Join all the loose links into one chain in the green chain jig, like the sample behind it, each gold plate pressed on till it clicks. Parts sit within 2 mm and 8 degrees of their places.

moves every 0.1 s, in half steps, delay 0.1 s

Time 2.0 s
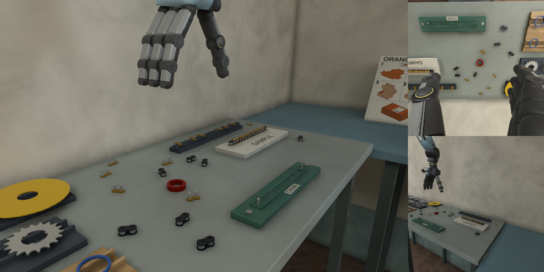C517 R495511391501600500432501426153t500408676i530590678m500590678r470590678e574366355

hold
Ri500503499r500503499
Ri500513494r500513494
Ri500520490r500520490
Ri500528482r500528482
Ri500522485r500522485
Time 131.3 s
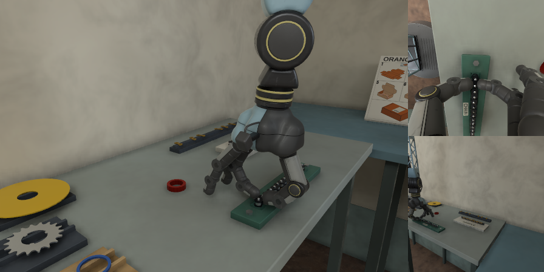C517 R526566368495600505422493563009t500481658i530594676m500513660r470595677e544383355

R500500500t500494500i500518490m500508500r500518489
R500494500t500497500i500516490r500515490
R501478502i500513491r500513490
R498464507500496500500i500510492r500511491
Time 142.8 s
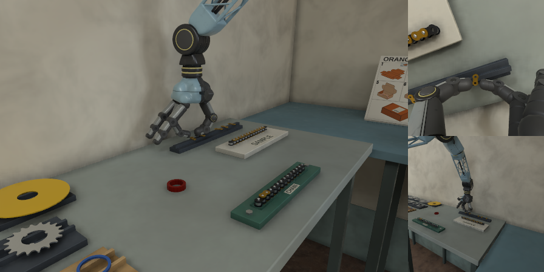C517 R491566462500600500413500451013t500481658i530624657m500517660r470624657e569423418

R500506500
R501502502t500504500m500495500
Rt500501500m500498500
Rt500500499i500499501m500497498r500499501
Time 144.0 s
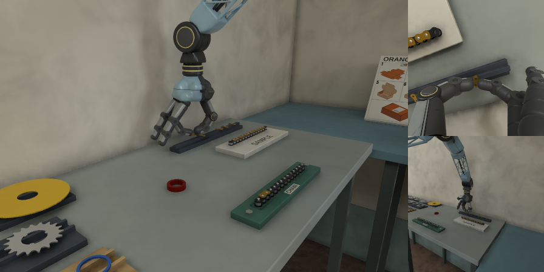C517 R493562459500600500411500455006t500484658i530608670m500513660r470608669e571419416

R549480408500538500500i500493504r500492505
R558492395500544500500
R562498389499546498500
R562500389499548498500
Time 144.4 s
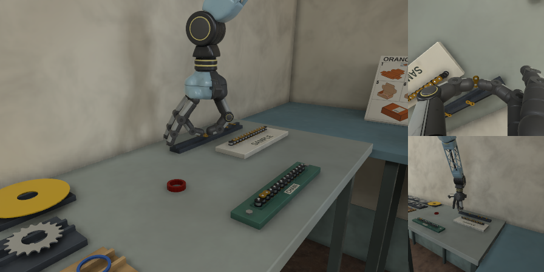C517 R504559439500600501402500483006t500484658i530601673m500513660r470601674e571402405

R563500388497548500500
R563500388497546500500
R563500388499546498500
R562500389499548498500
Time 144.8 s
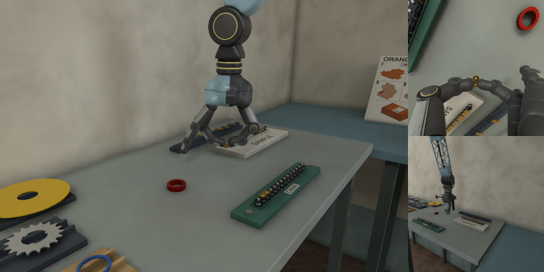C517 R518559416499600501401499517006t500484658i530601673m500513660r470600674e569389391

R560500388499548498500
R560500391497546500500
R557500399497542500500
R551500411499538498500
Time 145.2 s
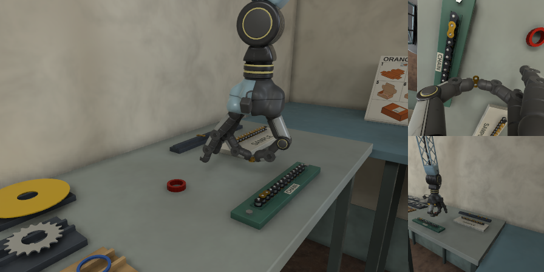C517 R530559394499600501413499548006t500484658i530601673m500513660r470600674e564381376

R541502427499530498500
R529508445499522498500
R519516469499512498500
R508520488
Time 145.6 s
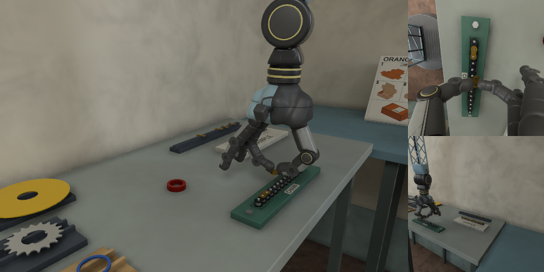C517 R537561382499600501422499563006t500484658i530601673m500513660r470600674e560379368

R500514497499500498500
Rt500502499i500503498m500496498r500503498
Ri500505497r500506496
Ri500507496r500507496
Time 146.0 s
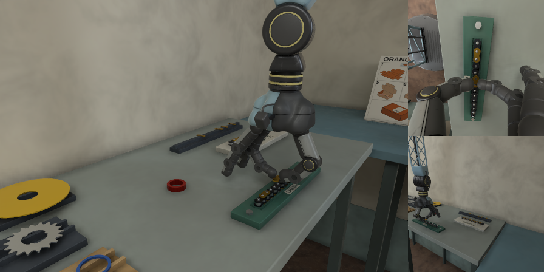C517 R537562382500600500422500563006t500484658i530603672m500513660r470603673e558380369

R499500498i500506497r500506496
R492502491500504500500
R488504482498506501500i500502498r500503498
R484506477498506501500
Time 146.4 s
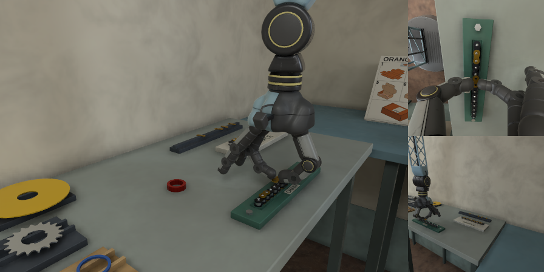C517 R536563380500600500424500565006t500484658i530609669m500513660r470608669e557381368

R486508480500504500500
R490508488500502500500
R495506494
R500504500
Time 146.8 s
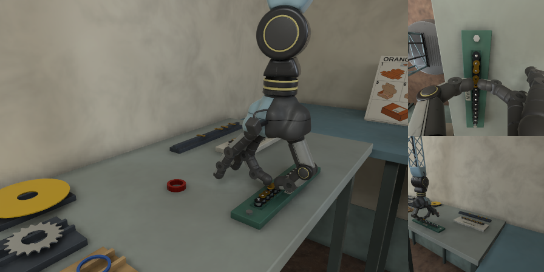C517 R534564377500600500425500566006t500484658i530609668m500513660r470610668e554382367

R501504502
R500506500
R500506500
R500504500
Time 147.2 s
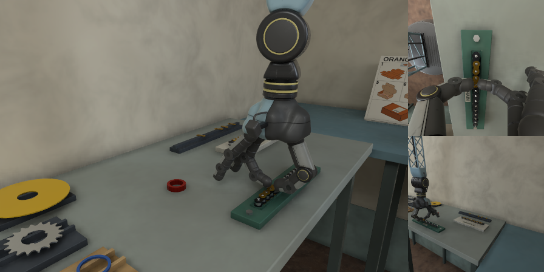C517 R534565377500600500425500566006t500484658i530609668m500513660r470610668e553383367

hold
hold
R500500500t500501500m500498499
Rt500501500m500500501
Rt500499500m500501500
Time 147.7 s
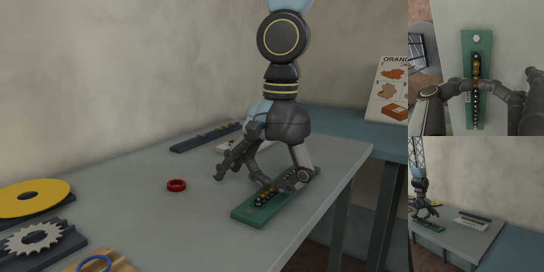C517 R534565377500600500425500566006t500484658i530609668m500513660r470610668e553383367

R500500500
Rt500496500i500505497m500504500r500505497
Rt500494500i500509494m500507500r500510493
R500498500i500510493r500511492
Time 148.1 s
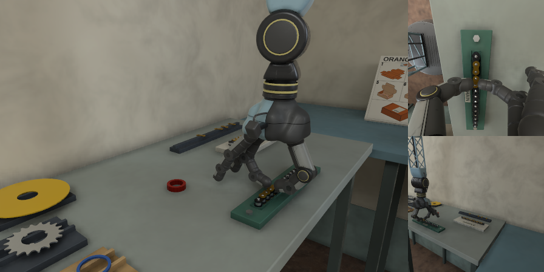C517 R534565377500600500425500566010t500482658i530612667m500515660r470612667e553383367

R500494500i500509493r500509493
R501478502i500507495r500506495
R498462510500494500500i500505496
R484466544500472500500r500502498
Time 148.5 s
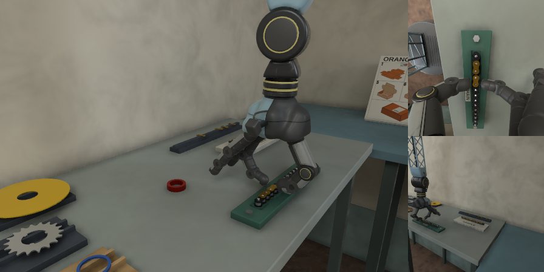C517 R534564377500600500425500566019t500478658i530622659m500520660r470623659e555381366

R467482582500448500500t500503500m500498499
R457496608500432500500t500502500
R456500614500428500500t500501500m500499500e549534594
R458500615500426500500i500504496m500499500e550540599
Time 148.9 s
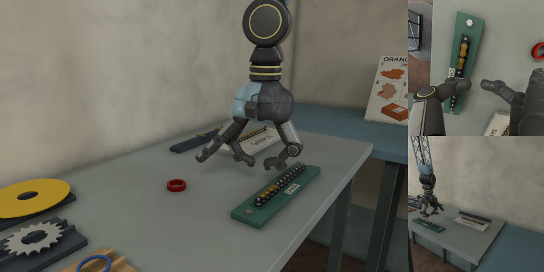C517 R528559391500600500408500539017t500479658i530620661m500519660r470624657e563381375

R456500622501424502500t500502499i500503498m500497498r500497502e551546596
R454500623501422502500t500501500i500504496m500498500r500501500
R453500622501422502500i500503497m500498499r500499501
R453500622501422502500i500503497m500501501r500502498
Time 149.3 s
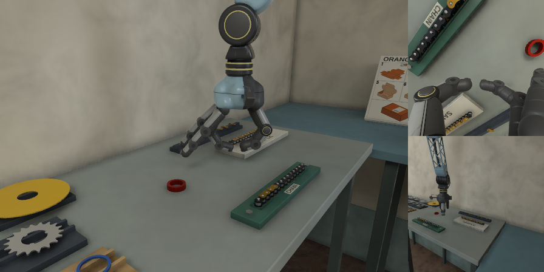C517 R517559419501600499402500478014t500480657i530622659m500517659r470623658e576394400

R453500622501420502500i500501499m500499500r500501500
R454500621501422502500i500501499m500500501
R455500618501424502500
R458500612503428503500
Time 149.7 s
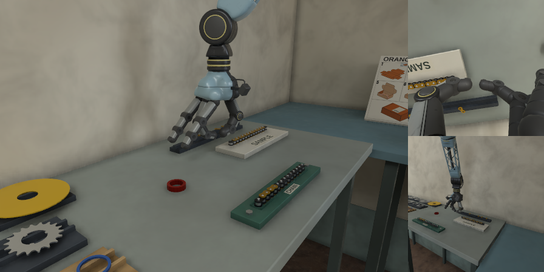C517 R507559444501600499429500429013t500480658i530624657m500517660r470625657e583410416

R459500604503432503500
R465500589503442500500
R472502573503452500500
R481508547503470500500
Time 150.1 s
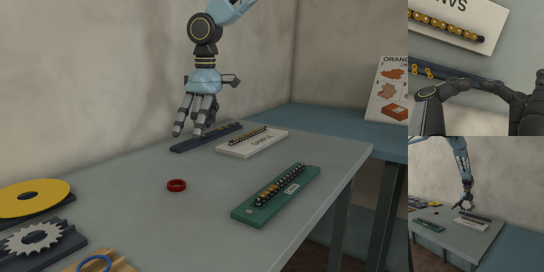C517 R499559464501600499468499405014t500480658i530624657m500517660r470625657e584425425

R492514522501486502500
R497514505501496502500
R498508501
R500502500503500500500
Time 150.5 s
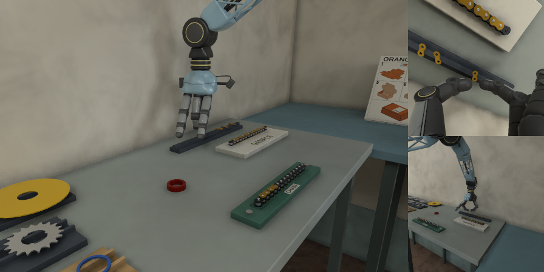C517 R497561469500600499478499402014t500480658i530624657m500517660r470625657e583428426

hold
hold
R502508499
R502520499500504500500
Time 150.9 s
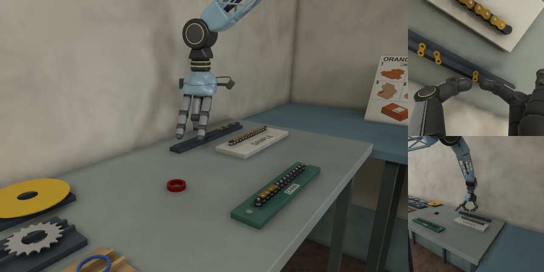C517 R497562469500600500478500402014t500480658i530624657m500517660r470625657e583428426

R502528499
R500526500m500499500e501518507
R500518500t500504500m500496500
R500510500t500505500m500495500
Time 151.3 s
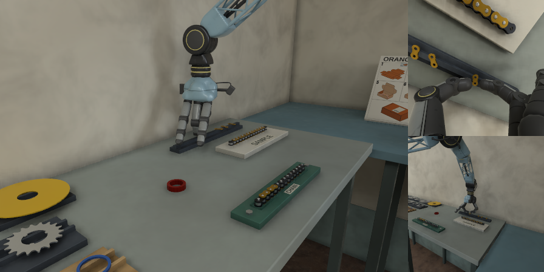C517 R498567469500600500477500403013t500480658i530624657m500516660r470625657e582432427

R500502500m500495500
Rt500504500m500495500
Rt500499500m500499500
Rt500501499i500497503m500496498r500497502
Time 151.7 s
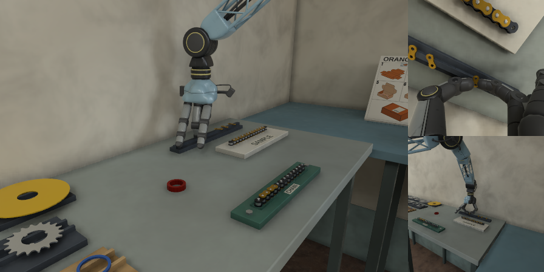C517 R498567469500600500477500403006t500484658i530624657m500513661r470625657e582431427

Rt500502498i500493506m500495497r500493506
Rt500503498i500493506m500495497r500493506
Ri500492506r500492506
R500488500i500492506r500492506
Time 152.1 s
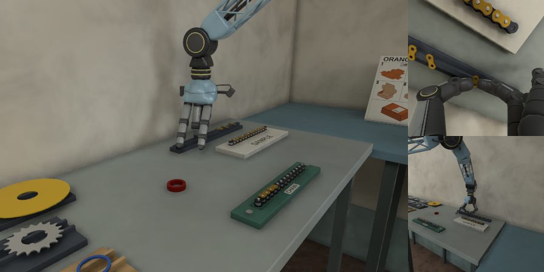C517 R498567469500600500477500403006t500484658i530617663m500512660r470617663e582432427

R502468499i500492506r500492506
R512456477500516500500i500492505r500492505
R528460446500538500500i500492505r500492505
R542476416498558501500
